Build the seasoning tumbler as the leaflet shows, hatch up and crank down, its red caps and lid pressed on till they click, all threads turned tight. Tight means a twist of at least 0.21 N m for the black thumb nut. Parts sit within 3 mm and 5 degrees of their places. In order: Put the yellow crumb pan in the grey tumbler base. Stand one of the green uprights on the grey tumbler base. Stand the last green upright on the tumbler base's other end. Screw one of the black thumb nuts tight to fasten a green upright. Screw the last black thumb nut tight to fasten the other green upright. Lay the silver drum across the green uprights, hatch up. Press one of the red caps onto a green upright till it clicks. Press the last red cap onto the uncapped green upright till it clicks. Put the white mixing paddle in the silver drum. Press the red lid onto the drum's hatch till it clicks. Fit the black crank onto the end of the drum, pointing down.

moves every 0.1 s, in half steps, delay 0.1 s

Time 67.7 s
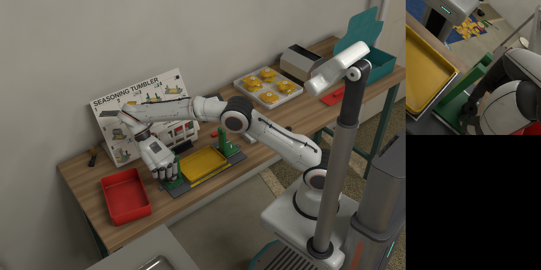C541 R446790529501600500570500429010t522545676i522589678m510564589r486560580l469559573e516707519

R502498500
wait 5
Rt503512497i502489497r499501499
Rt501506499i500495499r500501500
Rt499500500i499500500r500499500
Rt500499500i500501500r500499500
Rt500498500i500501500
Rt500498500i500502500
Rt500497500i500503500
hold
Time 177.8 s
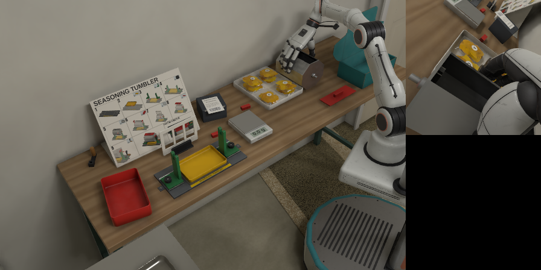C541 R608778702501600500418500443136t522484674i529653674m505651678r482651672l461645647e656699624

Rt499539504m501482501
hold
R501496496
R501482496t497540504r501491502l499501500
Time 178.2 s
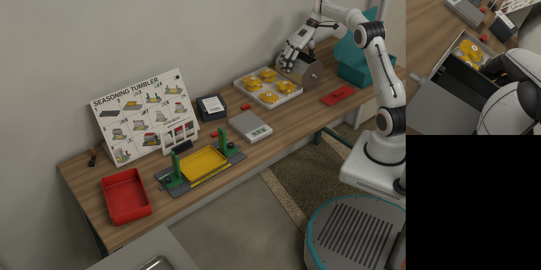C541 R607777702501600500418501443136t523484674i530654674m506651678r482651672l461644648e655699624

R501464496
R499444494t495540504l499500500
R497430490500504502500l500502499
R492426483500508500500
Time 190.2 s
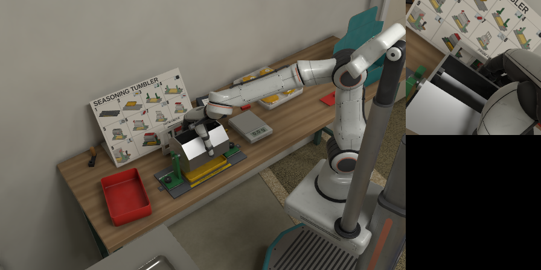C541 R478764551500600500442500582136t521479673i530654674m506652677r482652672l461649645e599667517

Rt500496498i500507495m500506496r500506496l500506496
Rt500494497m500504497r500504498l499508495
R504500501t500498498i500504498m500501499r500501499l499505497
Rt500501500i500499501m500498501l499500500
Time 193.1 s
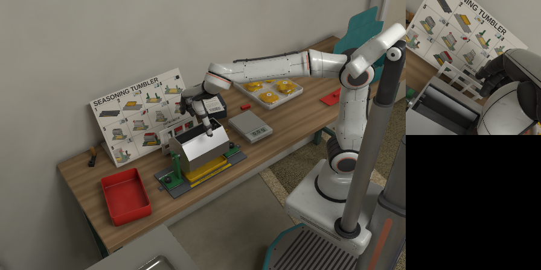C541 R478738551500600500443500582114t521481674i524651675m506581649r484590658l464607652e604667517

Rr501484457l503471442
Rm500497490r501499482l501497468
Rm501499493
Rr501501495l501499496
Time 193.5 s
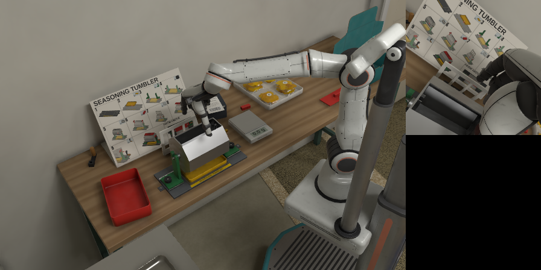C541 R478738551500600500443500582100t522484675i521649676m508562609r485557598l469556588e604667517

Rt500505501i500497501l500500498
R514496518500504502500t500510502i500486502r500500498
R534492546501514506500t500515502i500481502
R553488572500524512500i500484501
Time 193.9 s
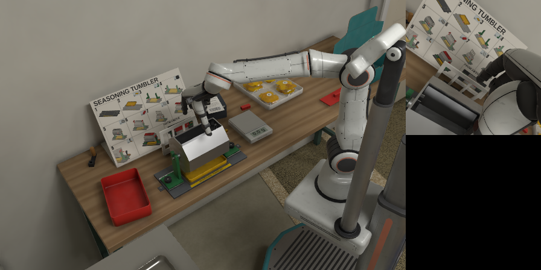C541 R480738554499600500445499583089t521490676i521639678m509562606r486557594l469555585e607667516

R563488585500534518500i500488500
R570494592503542524500i500487500
R575500599506550528500t500495499i500488500
R575508599503556526500t500490498i500499500
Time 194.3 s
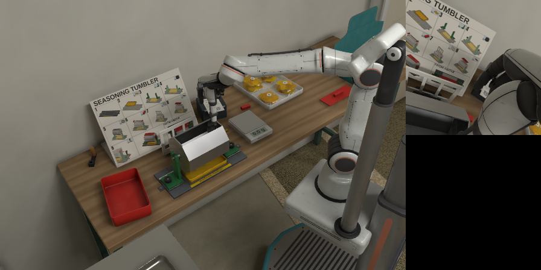C541 R491736570486599501465494594069t522502679i521623678m509562606r486557594l469555585e616667515

R573516598501560522500t500507501i501489500m500500498r500501498l501500498
R569526596500562516500t500500499i500497500m499500500r500501500l501500500
R564534595497562510500t500505499i500495500
R560542591495562505500t500505499m500500501r500500501l500500501
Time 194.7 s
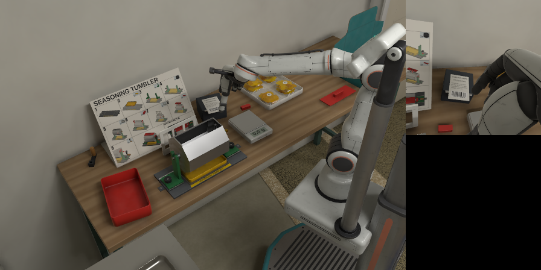C541 R507740594470595512515493599066t521500678i522612678m509562605r486558593l470555584e619667512

R558550589492562501500t500510500
R555560586494564501500t500511500
R555570584496564499500t500511500
R552578580498562498500t500510500
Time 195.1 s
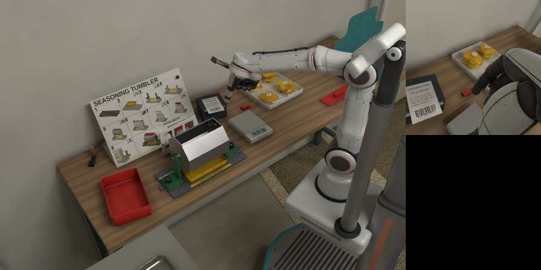C541 R520752614474595519558500581056t522510677i522612678m509562606r486557594l470555585e604667520

R548584575500556500500t500503500i500495500
R543586565504548499500t501517498i502480497m500500497r500500497l500501497
R537582556506540499500t500501500i500501500m499500500r500499500l501500500
R530570543506530501500t500502500i500504500m500500501
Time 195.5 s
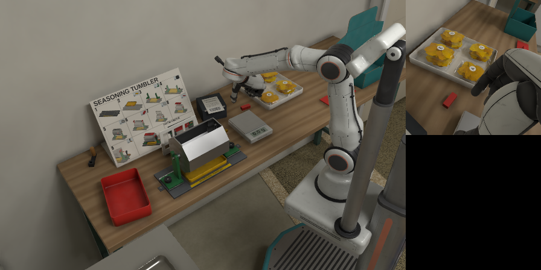C541 R529768628482595526583501556043t522519677i522605678m509562605r486557593l470556584e593670530

R522556531504520501500i498512501r500500501l500499501
R516536518504512499500i499504500
R507514507
hold
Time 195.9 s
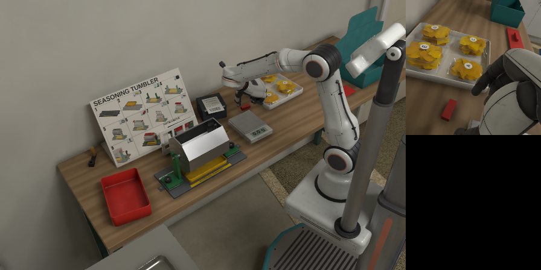C541 R535781636486594531591500541044t522521677i521611678m509562606r486557594l470555584e585674538

R502498498500500500500
Rt499502500
R502506512
R500516530t500513498i501490499m500500498r500500499l501501499
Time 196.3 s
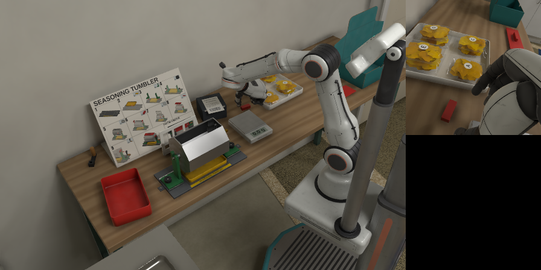C541 R535781637486594532591499541043t521522677i521612678m509562606r486557593l469555584e584674539

R499530536t500504500i500497500m500500499r500500501l501500500
R498540533t501507500i501493500r499500500
R497542523t500496501i500501501m500500501r500500501l500500501
R496536517
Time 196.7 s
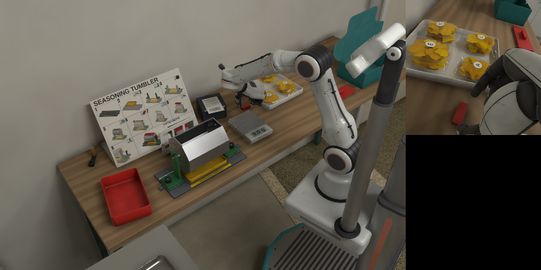C541 R534790644487594531591499541033t522529677i522605678m509562605r486557594l470555584e579678545

R497526510
R499518506
R501510504
hold
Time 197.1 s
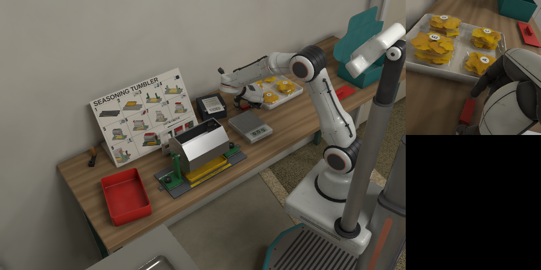C541 R533795646486594532591499541037t521526677i522607678m509562605r486557594l470555585e577680548

R502500498
hold
hold
hold
hold
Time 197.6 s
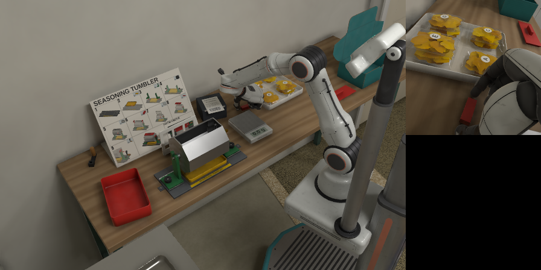C541 R533795646486594532591499541037t521526677i522607678m509562605r486557594l470555585e577680548

R502498498
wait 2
Rt500502500i500499500
R502500498t500504499i500497499r500500499
R502504498t500511498i500490498m500500497r500501497l500500497
R502506500t500504500i500496500m500500499r500500499l500500499
R502508500t500509499i500492499m500500497r500500497l501500497
R502498498t500495501i499505501m500500502r500500502l501500502
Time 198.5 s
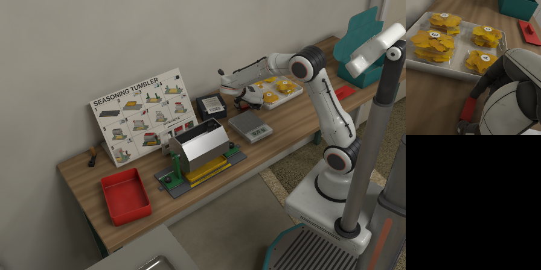C541 R533796646486594532591499541026t521533676i522600677m509562603r486557592l469555583e577680548

R502498500t500493501
Rt500492501i500506501l500500502
Ri500502500
hold
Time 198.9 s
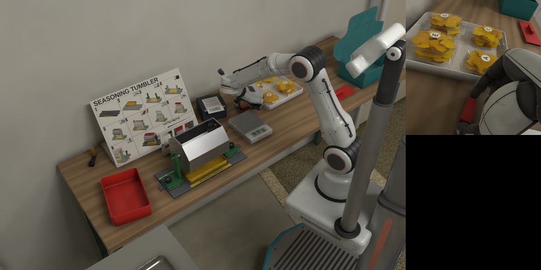C541 R533796646486594532591500541033t522529677i521605678m509562605r486557594l470555585e577680548

Rt499499500i500499500
Rt499502500i500498500
Rt500506500i500495500
Ri500495500
Ri500495500
Rt499505500i499495500
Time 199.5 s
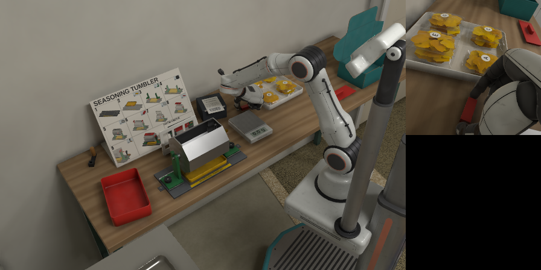C541 R533796646486594532591500541029t522531677i522601678m509562605r486557594l470555585e577680548

Ri500495500
Rt499500500i500499500
Rt500510498i501490498m500500499r500500498l500500499
Rt501522494i503479494m500500496r500500496l501500496
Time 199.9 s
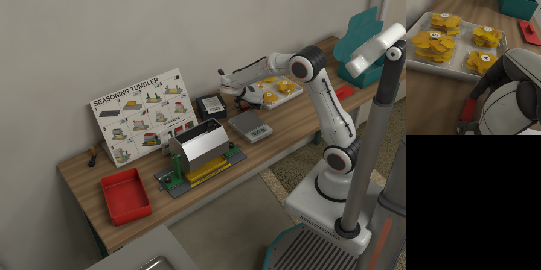C541 R533796646486594532591500541026t522533677i522599678m509562605r486557594l470555585e577680548

Rt502532491i504469490m500499495
Rm500500495r499500496l501501496
Rt502531491m500500495r499500496l501501496
Ri505470491m500500496r500500496
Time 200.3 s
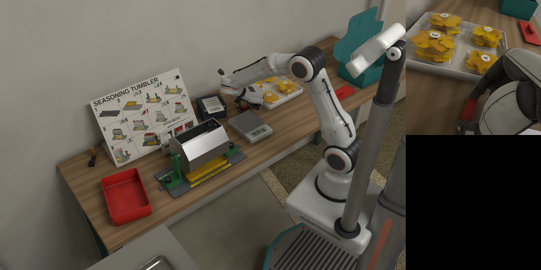C541 R533796646486594532591500541023t522535676i521597678m509561599r486557589l470556580e577680548

Rm500500496r500501496l500501497
Rm500500496r500501496l500501497
Rm500500496r500501496l500501497
R502484498m500500496r500501496l500501497
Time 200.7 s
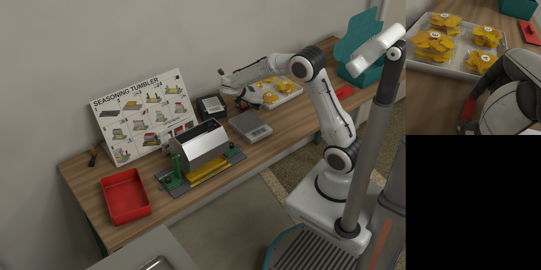C541 R533796646486594532591500541022t522535676i523597678m509562595r486558584l470557576e577680548

R503466496500498500500
R503450490500492500500m500501497r499502498l500501498
R503442479500484500500
R505438457500474500500m500502498r499502499l500501499
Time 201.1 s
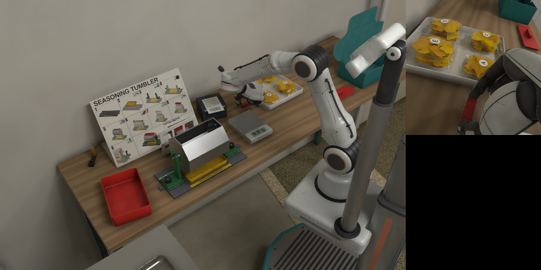C541 R533790645486594531590499543023t522535676i523597678m509562591r486559581l469558573e580678545

R508436434500466500500
R506440417500458500500
R504448407500450500500
R504454403498446500500
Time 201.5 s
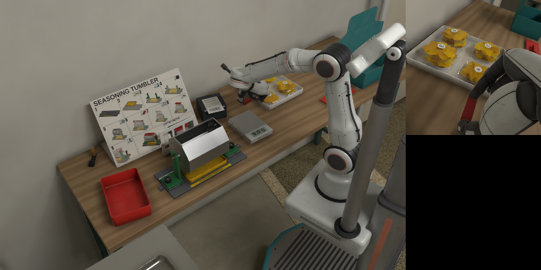C541 R533775629477594526573499568024t522535676i523597678m509564589r485561580l469559572e600668525

R502458403498442500500
R496458402498440500500
R488458403498438500500
R480456406498436500500
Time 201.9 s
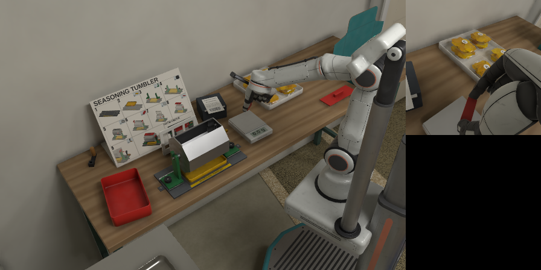C541 R533767610469594516543499590024t522535676i523597678m509564589r485561580l469559572e618667511

R473456415498438500500
R462456424496444501500t504530491r500501499
R453456431496446501500
R444456437496448502500
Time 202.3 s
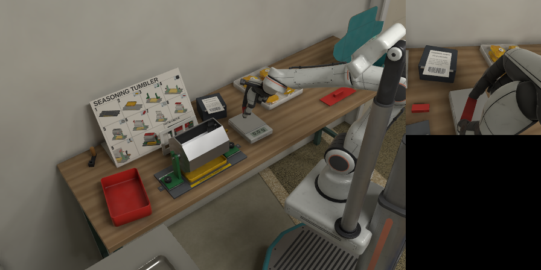C541 R526757588467594499494499600023t522535676i523597678m509564589r486561579l469559572e637672498

R434454440496448502500
R426458441498452502500
R423474445498458502500
R432498456496466502500
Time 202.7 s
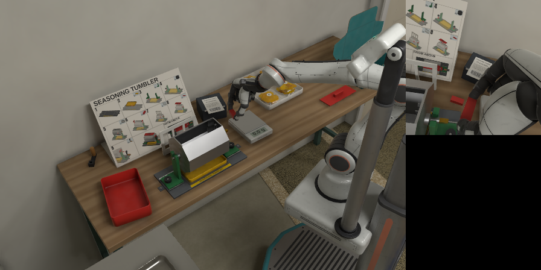C541 R512748574470594488459499591023t523536676i523597678m509564589r486561579l469559572e635671501

R452524474496474502500
R474538487496484502500
R490536497496492502500
R498526500
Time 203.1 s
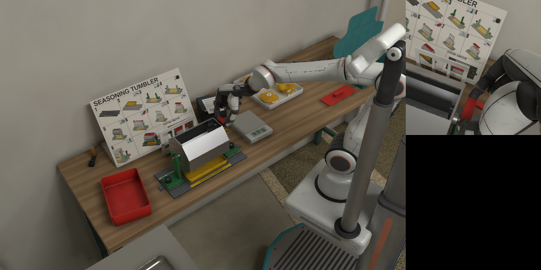C541 R503754568473594481444500583023t523536676i523597678m509564589r486561579l469559572e630669505

hold
hold
hold
hold
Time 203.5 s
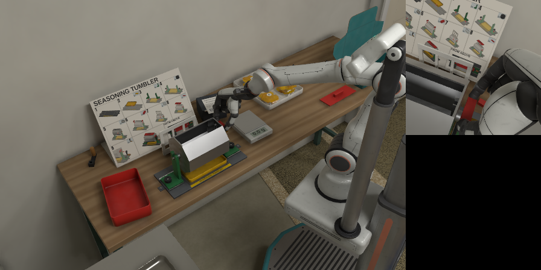C541 R503756568472594480444500583023t523536676i523597678m509564589r486561579l469559572e629669505

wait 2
R498500502
hold
R500500502
hold
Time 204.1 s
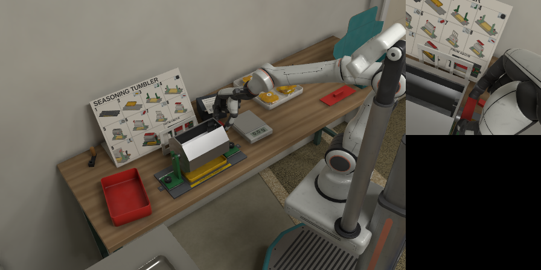C541 R502756568472594480444500583023t523536676i523597678m509564589r486561579l469559572e629669505

hold
Rt503534490i504465488
R502502500500498500500t504540487i505459485
R504504499t504541486i506459484
R504506501500498502500t504540487i507461486
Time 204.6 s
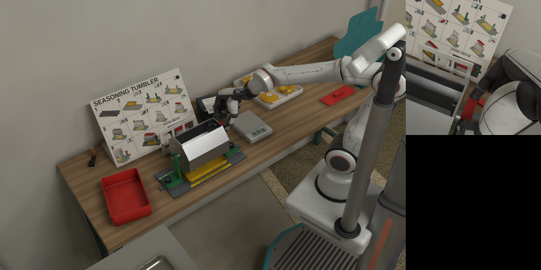C541 R503757568472594480443501582023t523535676i521596678m509564589r486561579l469559572e629669505

R502506502t502533490i505468489m500501499r500501499l500501499
R502508502500498500500t501525493i504475493m500501498r500502497l500501498
R502510500t501519495i503481495r500501498l500500499
R502510500m499500500r499500500
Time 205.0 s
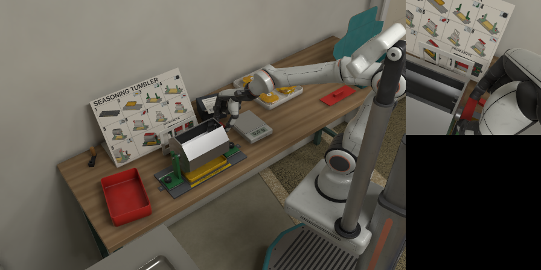C541 R503758568472594480442500581024t523535677i521597678m509565587r486562578l468561571e628669505

R502508500m500500501l501499501
R500508502t501524494i504476493
R500510502t501528493i504472492m500499501r500500501l501500501
R502512500t502532491i505468490
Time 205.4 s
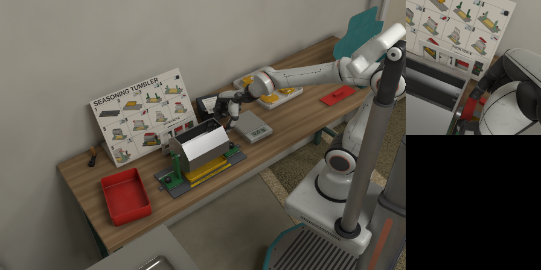C541 R503760568472594480442500581024t523535676i521597678m509565588r485562578l468560571e628669506

R502510500t502536489i506464488
R502510500t503540486i507461485
R502514500t503542485i506459484
R502516500
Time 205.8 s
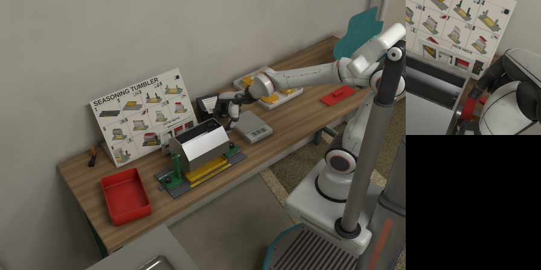C541 R503761569471594480442500581023t523535676i523596678m509564588r485562579l468560572e627669506

R502520500
hold
hold
R502520500t502545484i508456483
R502524500t502548482i508454481
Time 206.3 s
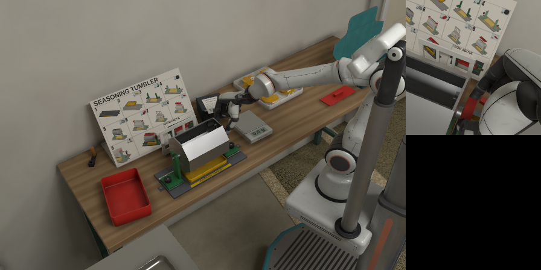C541 R503762569471594480441499581023t524535676i521596677m509564588r485562579l468560572e627669506

R502528500
R502530498i508453480
R502532498
hold
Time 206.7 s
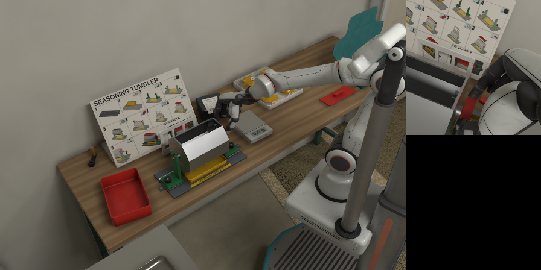C541 R503762569471594480442499581023t525535676i523596677m509564588r485562579l468560572e627669506

R502532498
hold
hold
R502526498
R502520498
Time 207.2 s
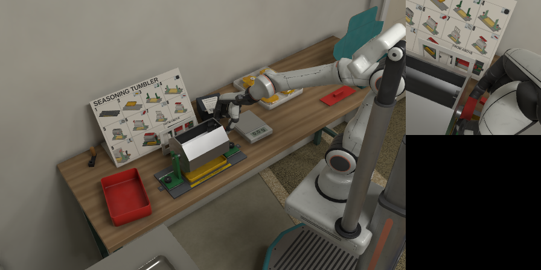C541 R503762569471594480441499581023t525535676i522596677m509564588r485562579l468560572e627669506

hold
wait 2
R502518498
R502516498
hold
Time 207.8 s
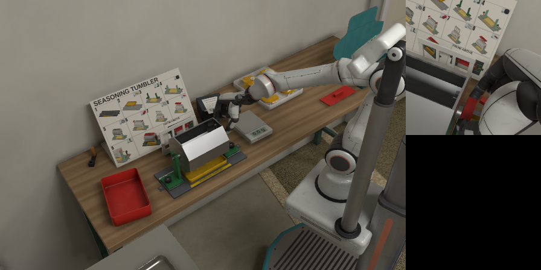C541 R503762569471594480442499581023t524535676i522596677m509564588r485562579l468560572e627669506

hold
hold
R500500502500500500500
hold
R500502500t503549481i508454481
